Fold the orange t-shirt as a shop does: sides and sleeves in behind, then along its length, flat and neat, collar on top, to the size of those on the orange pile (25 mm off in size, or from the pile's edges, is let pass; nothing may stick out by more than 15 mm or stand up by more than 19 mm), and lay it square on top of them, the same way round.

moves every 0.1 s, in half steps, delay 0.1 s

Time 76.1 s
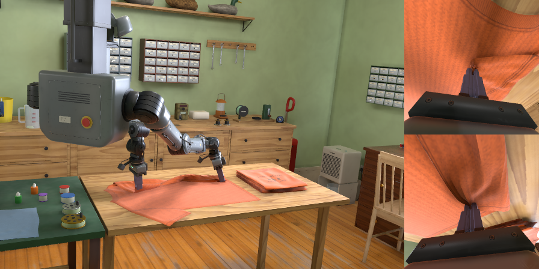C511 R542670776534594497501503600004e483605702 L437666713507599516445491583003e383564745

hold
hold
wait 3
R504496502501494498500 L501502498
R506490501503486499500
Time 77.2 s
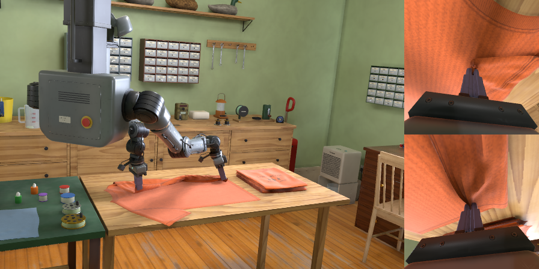C511 R544667777536593502489502599003e484608700 L437666713508599515444492583003e383564745

R509494504501484498500 L502502495498500499500
R509500504503486499500 L502502495496500498500
R510500507503486499500 L502502496
R510500507501486498500 L502502495497500497500
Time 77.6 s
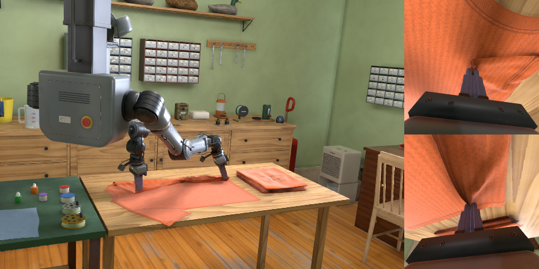C511 R546666778536593507478501597003e485610697 L438666712509599513445494583003e382565745

R510502507501486498500 L502502495
R510502507503486499500 L502502495498500499500
R510500507503486499500 L502502495496500498500
R511500505501486498500 L502502495e492512503
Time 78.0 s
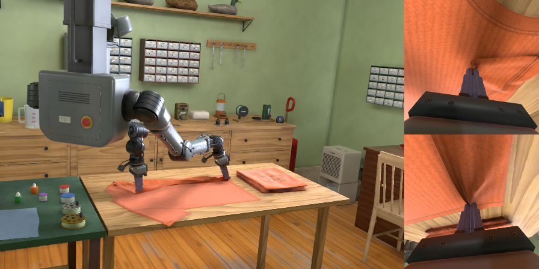C511 R548666779536593512467500595003e485611696 L438667710510599511445496583003e382566746

R510502507501486498500 L502502496498498499500e489520504
R508502506503488499500 L502502496498498499500e489520504
R505504504503492499500 L502502496499500497500
R503506503 L502502495499500497500
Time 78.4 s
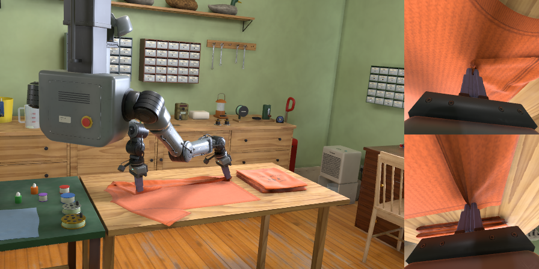C511 R550667781536592517459500591003e486612695 L439667709511599510444498583003e380569746

R503508503 L502502496498500499500
R503506503 L503500499498500499500
hold
R500502500
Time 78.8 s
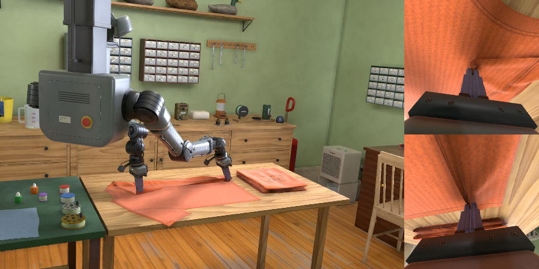C511 R551668781536592517458499591003e486611696 L439668709513599509445500583003e379570746

hold
hold
L500500500
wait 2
L502502496498500499500
L503502493
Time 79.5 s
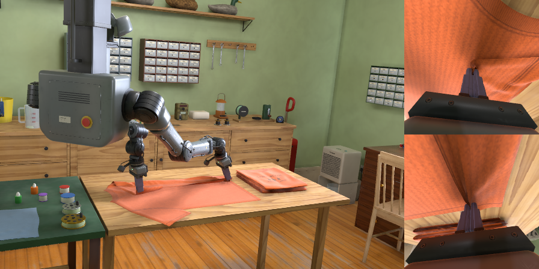C511 R551668781536592517458499591003e485611696 L439668709513599509445500583003e379570746

L504502491498500499500
L507502490496500498500
L507502490
L505502489496500498500
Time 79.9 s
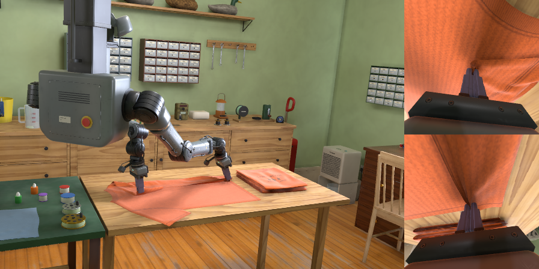C511 R551668781536592517458499591003e485611696 L440668707514599507445502583003e380571746

L505502489
L504502491496500498500
L504502491
L503502493
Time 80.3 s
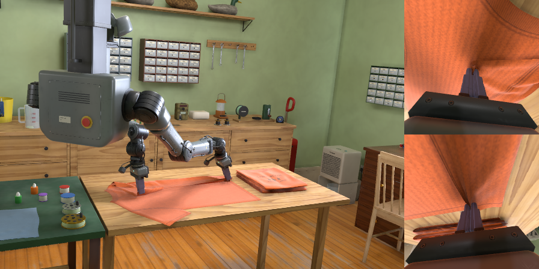C511 R551668781536592517458499591003e485611696 L441668705515599505445504583003e380572746

L502500496498500499500
L501500498
hold
hold
